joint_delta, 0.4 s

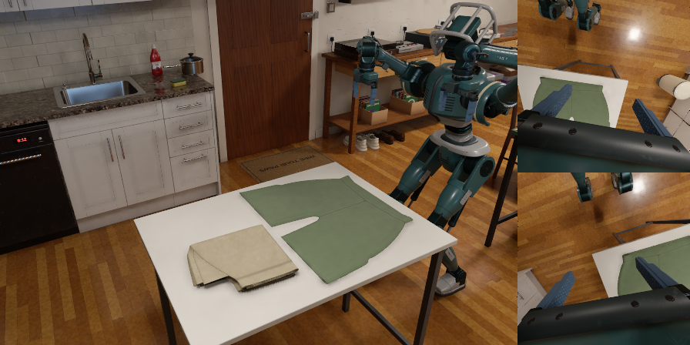R joints 124 20 -101 78 -59 98 -123, 474 -77 1134, 0 0 -100, 0 100 0, 110. L joints -19 135 34 82 131 -101 18, 421 368 1202, 0 0 -100, 0 100 0, 110. Torso joints 354. Base. Camera 1569 1367 1722, -33 -82 -47, -92 39 -3

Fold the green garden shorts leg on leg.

R500501500501500500499500 L499502500499501500501500 B519437561
